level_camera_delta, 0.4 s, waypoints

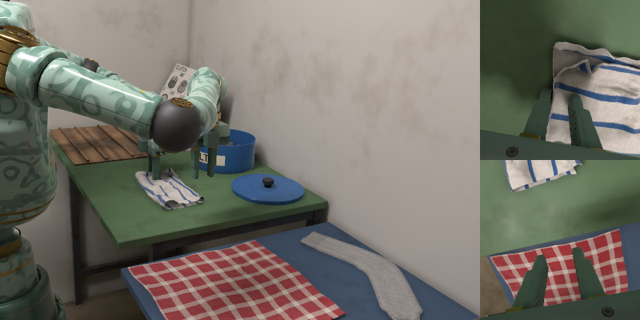R -63 405 1083, 0 100 0, 86 0 50, 30. L -227 524 1358, 3 100 -6, 51 -6 -86, 22. Base. Camera 537, 2 32 95, 100 -7 0

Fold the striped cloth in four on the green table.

R501501500 L505501491495500497486 B500500500
